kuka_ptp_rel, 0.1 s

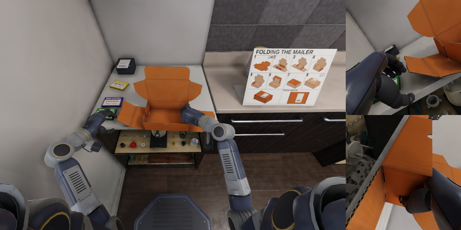R joints 41 6 -47 106 44 -48 -108, 542 -87 42, 89 -3 -45, 8 99 8, 0, tips 13 46 121, 20 57 127, 1 57 127, -11 40 118, -28 50 109. L joints 6 -1 31 115 55 -67 -41, 470 280 53, 51 -26 -82, -84 8 -54, 51, tips 15 -14 124, 21 -79 125, 4 -80 126, -12 -80 122, -28 -82 109. Torso joints 468. Base. Camera 106 0 554, 63 -1 -77, -2 -100 0

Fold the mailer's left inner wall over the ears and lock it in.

R: SET_middle({middle_x -0.3, middle_y -1.2, middle_z -1.1})
R: SET_ring({ring_x 0.0, ring_y 1.3, ring_z 0.9})
L: PTP_REL {A1 -1.02, A2 2.88, A3 -1.14, A4 -3.22, A5 -2.01, A6 1.48, A7 0.80}
